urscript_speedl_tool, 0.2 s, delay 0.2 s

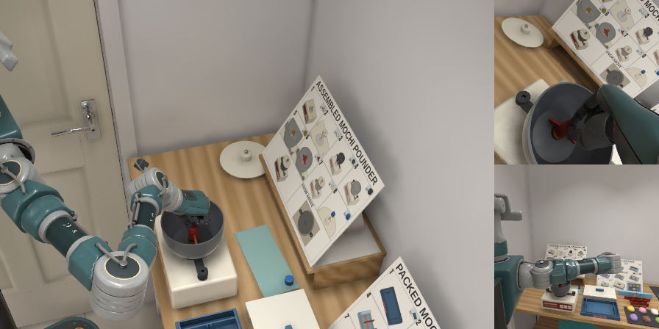R -102 1265 1039, 1 100 0, 87 0 49, 0, tips 15 37 125, 16 54 125, 6 43 75, -10 40 66, -21 39 60. Base. Camera 1449, 2 71 70, 100 -3 0

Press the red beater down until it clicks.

speedl(in_tool([0.000, -0.002, -0.047, 0.00, 0.00, 0.00]), a=5)
rq_move(254)
set_thumb([0.000, 0.000, 0.000])
set_index([-0.004, 0.008, -0.003])
set_middle([0.000, 0.000, 0.000])
set_ring([0.000, 0.000, 0.000])
set_little([0.000, 0.000, 0.000])
set_base([0.000, 0.000, 0.00])
